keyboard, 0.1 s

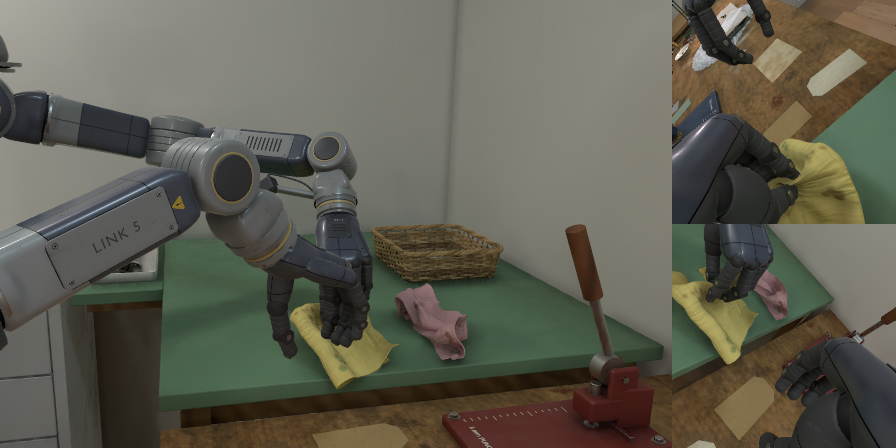R -23 273 660, 4 99 10, 77 -9 63, 40, tips 15 19 124, 21 74 125, 4 75 125, -13 74 122, -28 77 109. L -3 317 858, 1 100 -2, -12 2 99, 0, tips 15 -43 122, 23 -54 127, 3 -51 125, -13 -47 122, -28 -49 110. Base. Camera 385, 0 21 98, 100 -2 0

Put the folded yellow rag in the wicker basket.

R> x1 L> a1 r13 w3 q1
